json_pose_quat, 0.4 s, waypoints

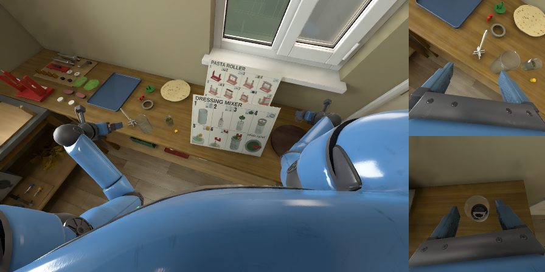R 472 -740 69, 65 -27 -71, -39 -92 0, 76. L 548 362 196, 64 -8 -76, -12 -99 0, 94. Base. Camera 92 -14 782, 45 -10 -89, -22 -98 0
{"right": {"position": [0.472, -0.740, 0.069], "rotation": [0.074, 0.906, -0.184, 0.374], "gripper": 0.076}, "left": {"position": [0.548, 0.362, 0.196], "rotation": [0.022, 0.938, -0.057, 0.342], "gripper": 0.094}, "base": [0.000, 0.000, 0.000]}

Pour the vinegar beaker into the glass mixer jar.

{"right": {"position": [0.491, -0.749, 0.031], "rotation": [0.075, 0.906, -0.184, 0.374]}, "left": {"position": [0.548, 0.362, 0.195]}}
